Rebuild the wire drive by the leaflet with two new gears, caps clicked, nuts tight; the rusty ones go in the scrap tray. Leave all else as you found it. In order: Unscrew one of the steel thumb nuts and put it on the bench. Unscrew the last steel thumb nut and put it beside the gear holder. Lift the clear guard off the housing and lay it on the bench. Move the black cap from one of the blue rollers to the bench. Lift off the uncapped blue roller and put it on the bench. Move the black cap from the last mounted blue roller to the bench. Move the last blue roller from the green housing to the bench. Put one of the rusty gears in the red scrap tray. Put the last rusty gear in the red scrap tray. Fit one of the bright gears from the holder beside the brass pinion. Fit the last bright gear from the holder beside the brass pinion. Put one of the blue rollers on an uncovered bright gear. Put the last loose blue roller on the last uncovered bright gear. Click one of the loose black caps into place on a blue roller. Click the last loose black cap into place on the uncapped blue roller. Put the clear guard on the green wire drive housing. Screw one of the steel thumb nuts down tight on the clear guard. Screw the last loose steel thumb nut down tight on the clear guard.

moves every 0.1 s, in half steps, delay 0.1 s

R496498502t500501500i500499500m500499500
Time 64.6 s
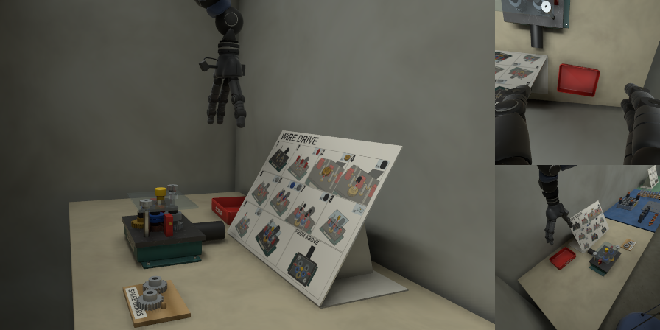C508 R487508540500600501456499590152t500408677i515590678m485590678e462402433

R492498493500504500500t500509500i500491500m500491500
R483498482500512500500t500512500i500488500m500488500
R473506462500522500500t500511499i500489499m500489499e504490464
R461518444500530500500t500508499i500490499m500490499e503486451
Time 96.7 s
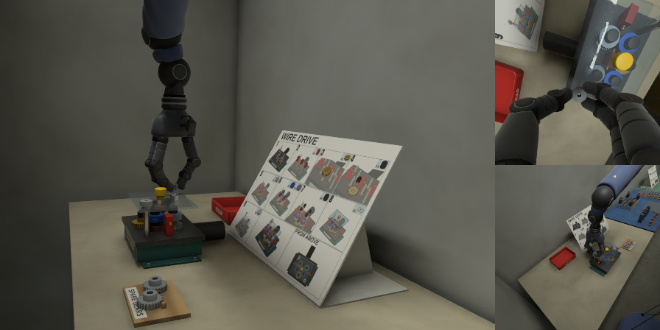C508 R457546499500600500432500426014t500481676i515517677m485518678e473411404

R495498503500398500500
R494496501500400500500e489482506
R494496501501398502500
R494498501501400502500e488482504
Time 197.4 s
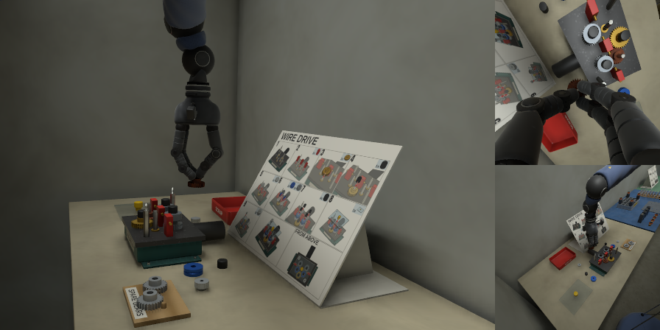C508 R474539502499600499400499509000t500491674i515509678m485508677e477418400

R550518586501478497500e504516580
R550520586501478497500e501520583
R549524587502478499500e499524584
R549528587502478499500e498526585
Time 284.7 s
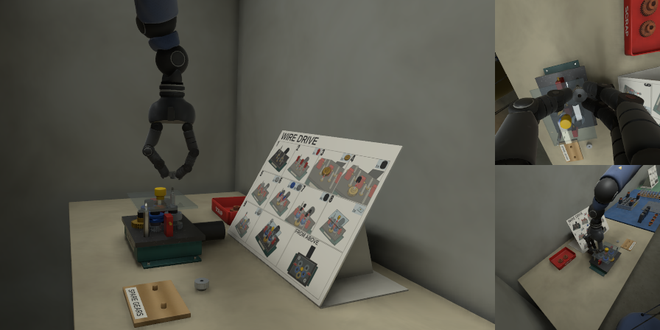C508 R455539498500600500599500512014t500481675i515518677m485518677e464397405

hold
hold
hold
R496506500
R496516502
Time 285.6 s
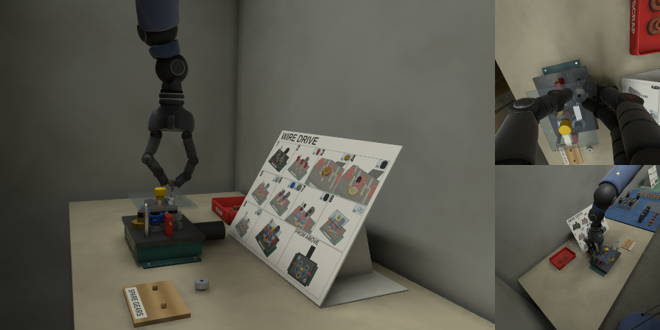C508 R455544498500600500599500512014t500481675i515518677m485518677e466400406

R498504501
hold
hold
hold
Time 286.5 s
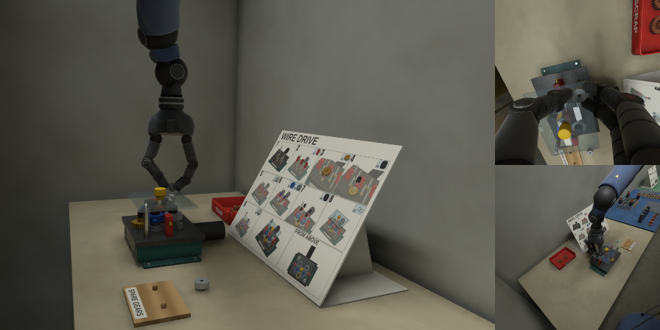C508 R455546498500600500599500512014t500481675i515518677m485518677e466401407

R496500502500526500500
R496498502500554500500e510512497
R497500504500582500500
R497500504500596500500e515522494
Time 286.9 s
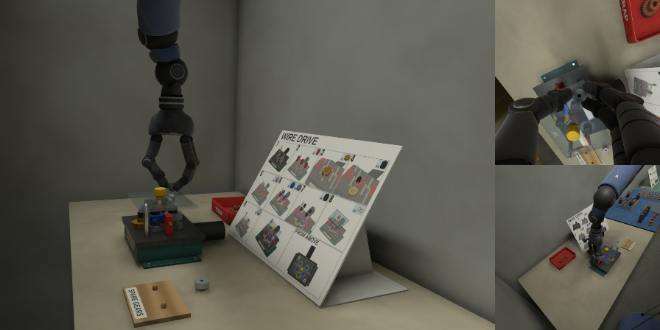C508 R455546499500600500597500476014t500481675i515517677m485518677e468403406

R499498503500598500500
R499498503500596500500
R498500501500598500500e515524494
R498500501499598498500
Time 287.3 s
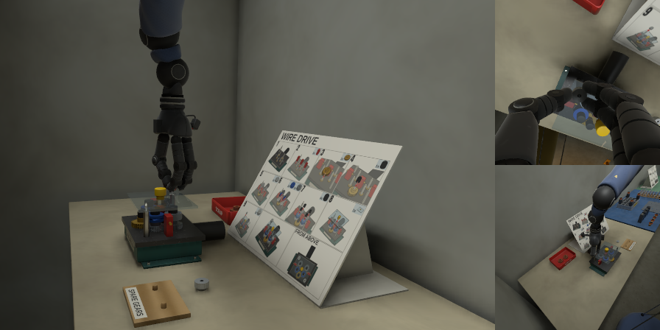C508 R456546499499600500564500423014t500481675i515517677m485518677e470406405

R498498501499596498500
R498498501500598500500e516526492
R498500501500598500500
R498498501500598500500e512522493
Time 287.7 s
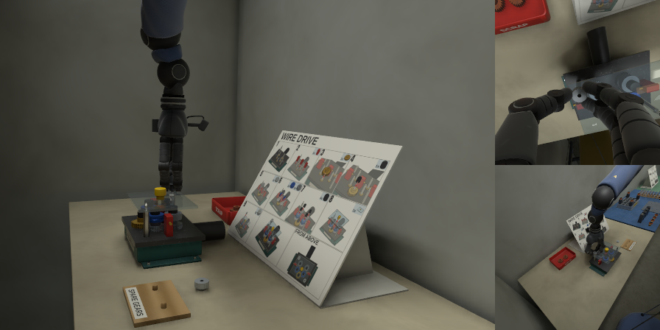C508 R456546499500600500489500401014t500481675i515517677m485518677e473411403

R498498501499596498500
R497500499499596498500
R497500499500598500500e513522491
R497498499502598499500
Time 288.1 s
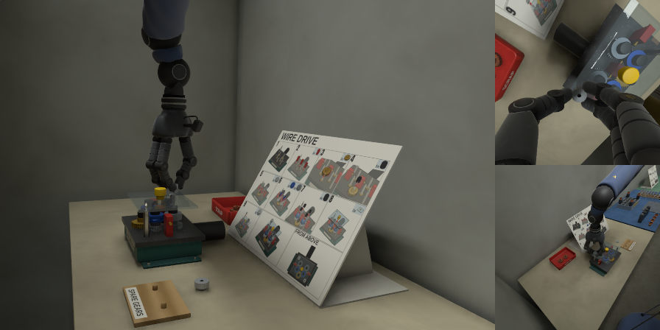C508 R457546499499600500427500431014t500481676i515517677m485517677e476415402

R497498499499598498500
R497500499499598498500e512524493
R497500499500598500500
R497498499500596500500e510520490
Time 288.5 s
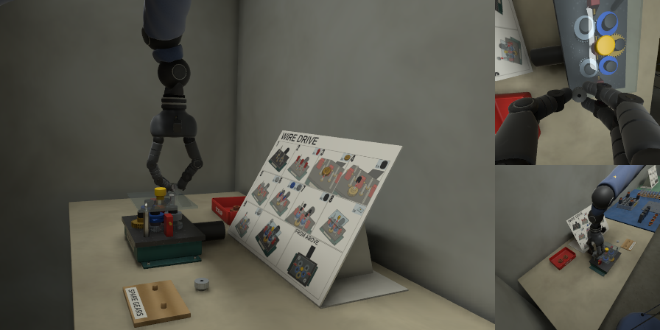C508 R457546498500600500400500496014t500481676i515517677m485517677e478419400

R496498500500598500500
R496498500499598498500e509518495
R496498500499596498500
R496498500500596500500e509518495
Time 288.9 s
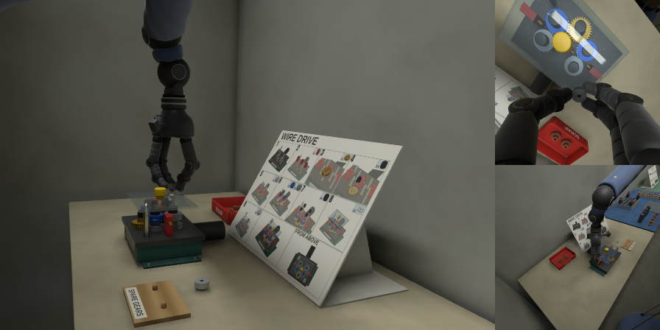C508 R457546498500600500422500563014t500480676i515517677m485517677e479423400

R496500500500598500500
R496500500500598500500e509518495
R494498501499598498500
R494498501499598498500
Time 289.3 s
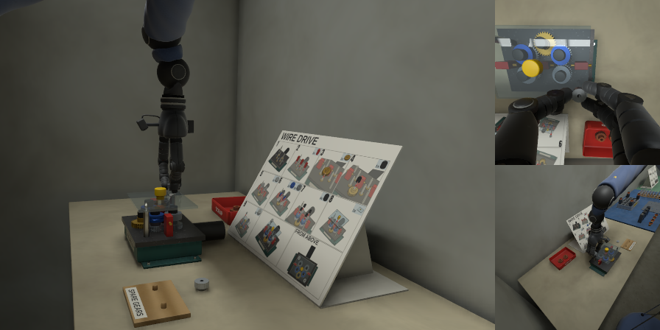C508 R456546498500600500482500598014t500480676i515517677m485517677e481426399

R494498501500596500500e508520494
R494500501502598499500t500506498i500496499m500496499
R495498503500598500500t500501500i500499500m500499500e507516496
R495498503500586500500t500498500i500501500m500501500
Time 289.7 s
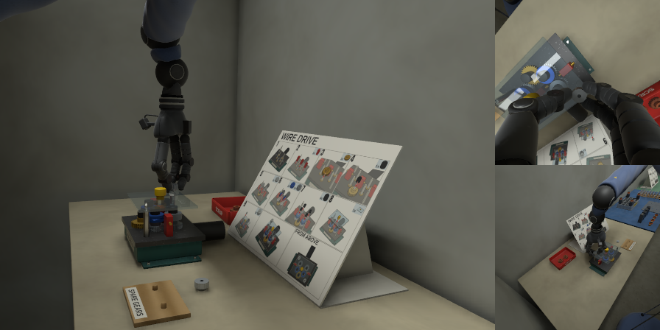C508 R456546498500600500551500586015t500480676i515517677m485518678e482429399

R496500502500544500500t500498500i500502500m500502500e498498501
R497500499500500500500e486472503
R497498499500454500500e483462502
R499496498500424500500i500501500
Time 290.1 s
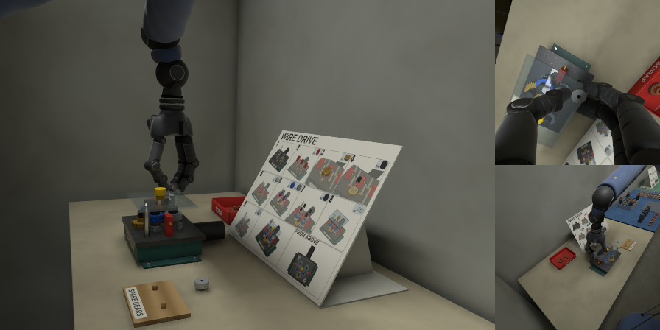C508 R455546498500600500556500583019t500478676i515519677m485520678e480424400

R500496500500410500500e493486499
R500498500500406500500
R500498500500404500500e493486499
R500496500500402500500
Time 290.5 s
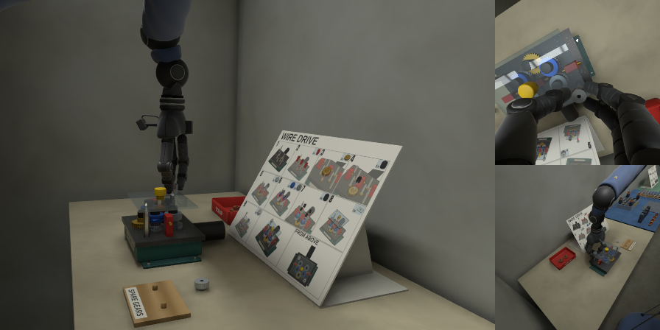C508 R456546498500600500492500600020t500478676i515520677m485521678e478421400

R499496503500404500500
R499498503500406500500
R499498503500408500500
R499496503500406500500
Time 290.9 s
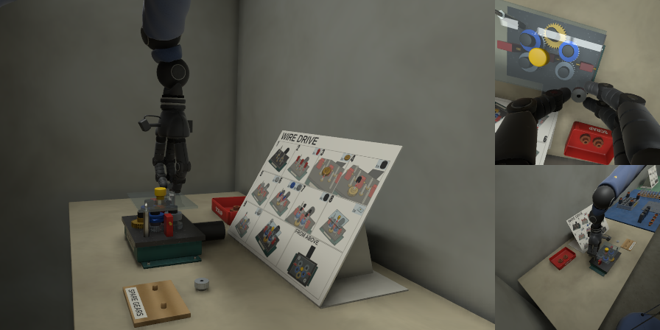C508 R456546498500600500430500572020t500478676i515520677m485520678e478419400

R499496503500404500500i500501500
R499498503500404500500t500501500e495490503
R497498504500402500500
R497496504500400500500e491484505
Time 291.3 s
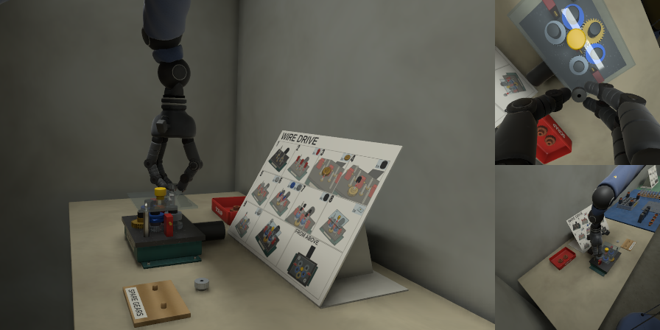C508 R457546498500600500400500509020t500478676i515521678m485520678e476416401

R496498502500398500500i500499500
R496498502500398500500e489484506
R495498503500398500500
R495496503500400500500e489482506
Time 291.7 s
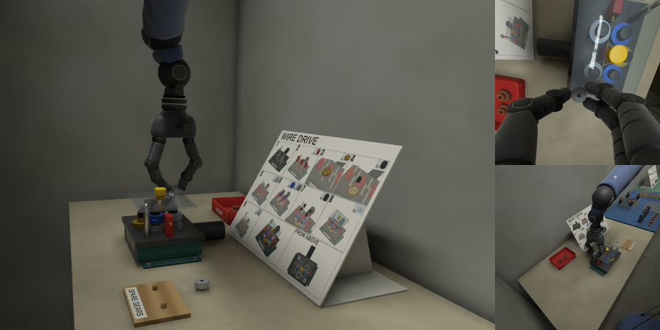C508 R457546499500600500421500439020t500478676i515520678m485520678e474412403

R495496503500400500500
R496496502500400500500e491484505
R496498500500400500500
R494498501500400500500e489482506
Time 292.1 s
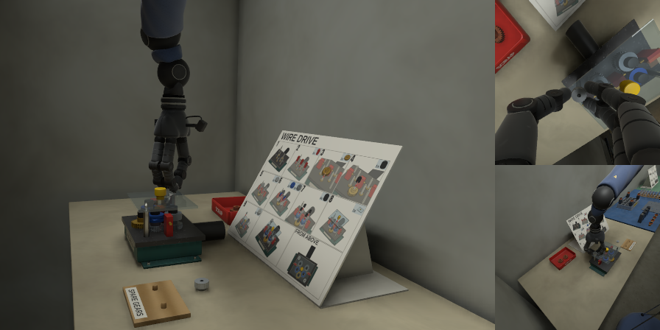C508 R456546499500600500483500402020t500478676i515520678m485520678e471408404

R494498501500400500500
R496496500500400500500e487480505
R496496500501400502500
R496498500500398500500e487482505
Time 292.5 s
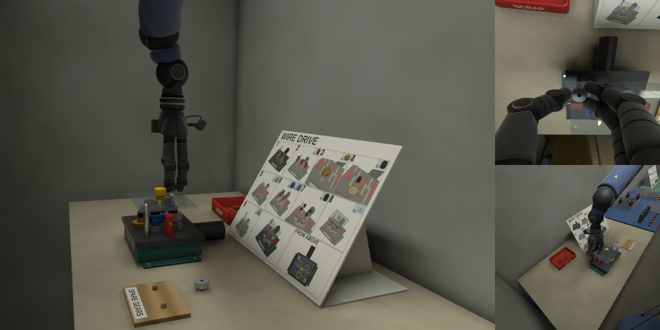C508 R456546499500600500553500415020t500478676i515520678m485520678e468404406

R496498500500398500500
R497496499500400500500e488482507
R496496497500400500500
R496496497500400500500e487482505
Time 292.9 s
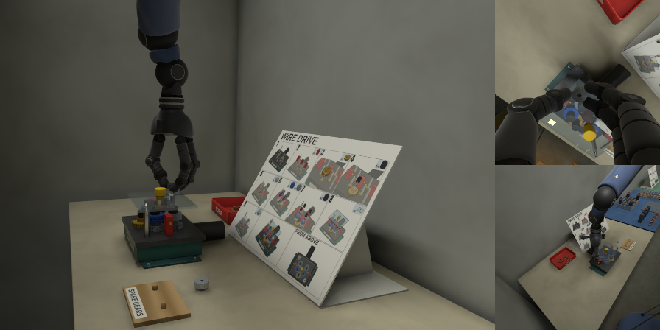C508 R455546499500600500594500465020t500478676i515520678m485520678e466400407

R497498499498400501500i500501500
R497498499498420501500t500504500m500496500
R497498499500454500500
R497498499500478500500m500501500e497496499
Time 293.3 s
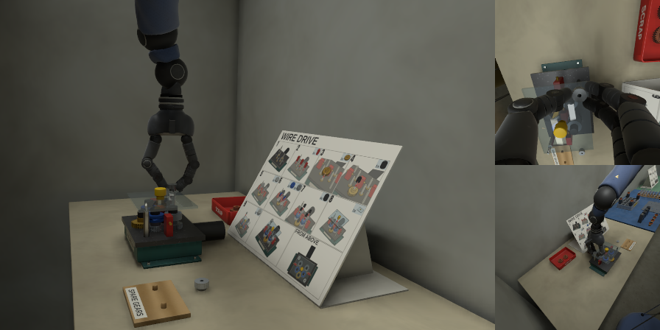C508 R455546498500600499596500527018t500480676i515521678m485519678e463397409

Rt500502499i500497499m500498499
Rt500507497i500493498m500495498
Rt500506497i500494498m500494498
R498496501t500507497m500494498
R498496501500508500500i500495499
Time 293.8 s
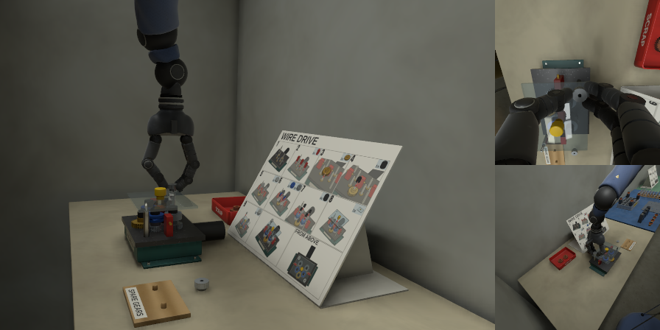C508 R455546498500600500595500532016t500481676i515520677m485519677e462396409

R498496501500518500500
R497496504500542500500e531538481
R497496504500574500500
R499498503502594499500m500493498
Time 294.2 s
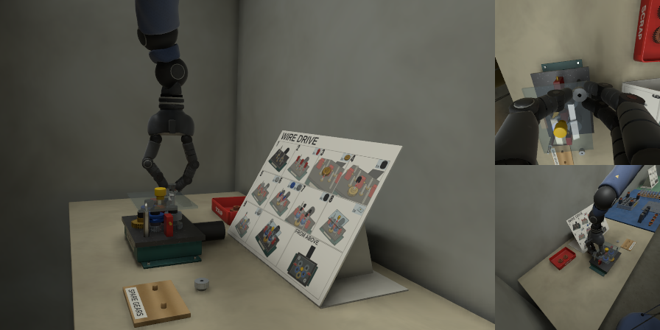C508 R455546498500600500599500517015t500481676i515519678m485519678e465399408

R497496504499600498500t500508497i500495498
R497498504499602498500t500511496i500494498m500493498
R497498504499602498500
R499498503500602500500m500492497e516524492
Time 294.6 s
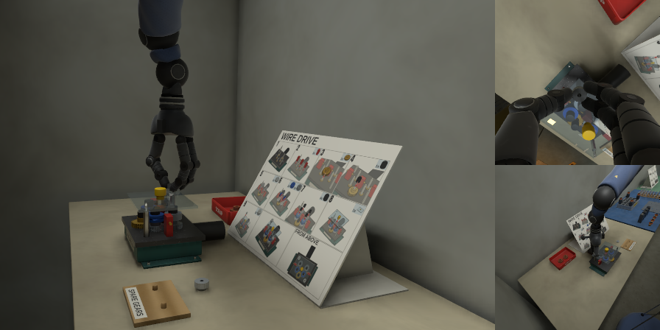C508 R455546499500600500581500441015t500481676i515519678m485518678e470407405

R499496503500600500500
R501496502499602498500
R500498500499602498500e514522492
R500498500502602499500
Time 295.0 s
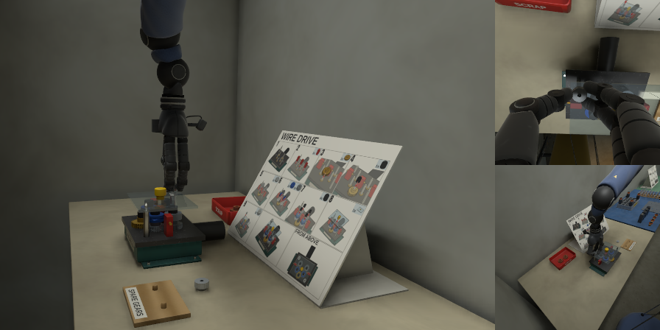C508 R456546499500600500520500402015t500481676i515519678m485518677e473411404

R500496500502602499500e511522492
R500496500500600500500
R500498500499600498500
R499498498499600498500e511520494
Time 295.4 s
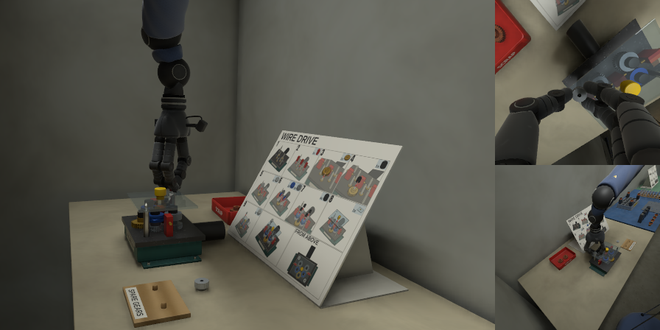C508 R457546499499600501449500414015t500481676i515518678m485518677e476416402

R497496499500602500500
R497496499500600500500e511520492
R499498498500600500500
R496496497499596498500e507514496
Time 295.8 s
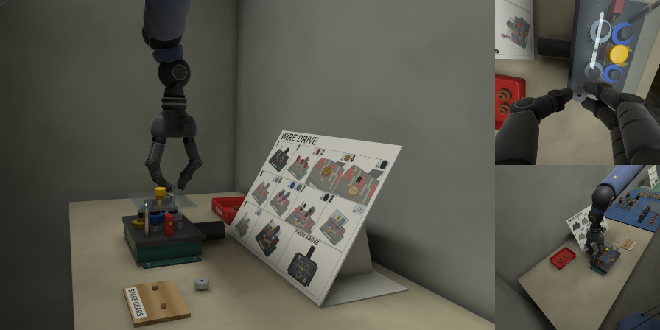C508 R457546499500600501404500471015t500481676i515519678m485518677e478419400

R496496497500594500500e498498496
R495498498500594500500
R495496498500596500500e506512494
R495498498500596500500
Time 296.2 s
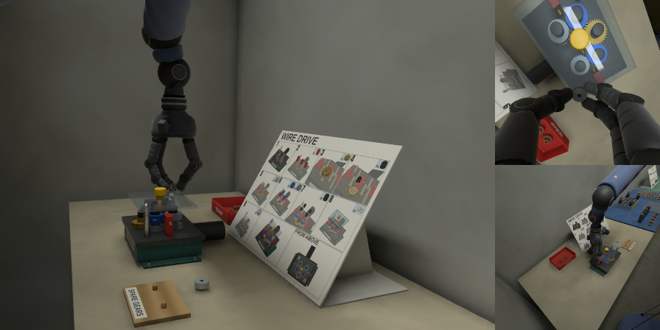C508 R457546498500600501408500539015t500481676i515518677m485518677e478420400

R496498500500596500500e509518495
R496496500500596500500
R494496501499598498500
R494498501500596500500e508518498
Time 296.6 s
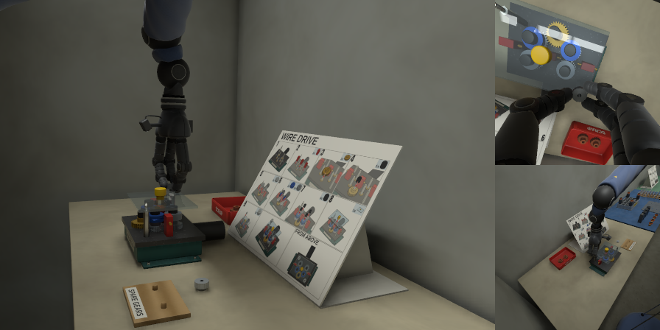C508 R456546498500600500455500589015t500481676i515518677m485518677e480424399

R494496501500596500500
R494496501500598500500
R495498503500598500500t500506498i500497499m500496499e507518496
R495496503500596500500t500501500i500499500m500499500
